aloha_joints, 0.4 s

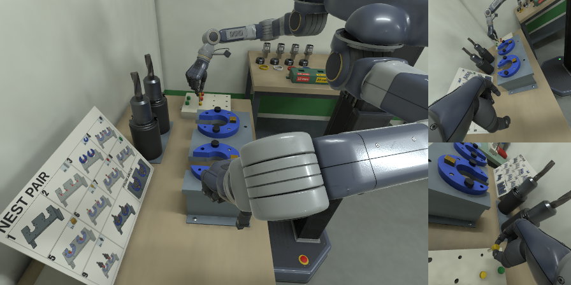R joints 69 69 -94 92 94 -58 -44, 475 -233 139, 0 0 -100, 50 87 0, 2, tips 14 34 124, 18 58 126, 6 44 65, -10 41 57, -21 40 52. L joints 96 95 -88 76 131 -93 -88, 344 477 291, 0 0 -100, -34 94 0, 34, tips 15 -13 124, 15 -80 125, 6 -44 74, -10 -40 66, -21 -39 59. Torso joints 619. Base. Camera 379 738 656, 1 -77 -64, -100 -5 3
[1.674, 1.651, -1.529, 1.323, 2.286, -1.620, -1.538, 0.35, 0.015, -0.013, 0.124, 0.015, -0.080, 0.125, 0.006, -0.044, 0.074, -0.010, -0.040, 0.066, -0.021, -0.039, 0.059, 1.202, 1.205, -1.633, 1.602, 1.633, -1.013, -0.760, 0.03, 0.014, 0.034, 0.124, 0.018, 0.058, 0.126, 0.006, 0.044, 0.065, -0.010, 0.041, 0.057, -0.021, 0.040, 0.052, 0.619, 0.000, 0.000, 0.000]

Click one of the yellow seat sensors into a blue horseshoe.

[1.673, 1.650, -1.530, 1.322, 2.286, -1.619, -1.538, 0.35, 0.015, -0.013, 0.124, 0.015, -0.080, 0.125, 0.007, -0.044, 0.074, -0.010, -0.040, 0.065, -0.021, -0.039, 0.059, 1.084, 1.344, -1.533, 1.751, 1.625, -1.050, -0.454, 0.00, 0.020, 0.056, 0.116, 0.020, 0.037, 0.116, 0.006, 0.045, 0.064, -0.010, 0.042, 0.056, -0.021, 0.041, 0.051, 0.619, 0.000, 0.000, 0.000]
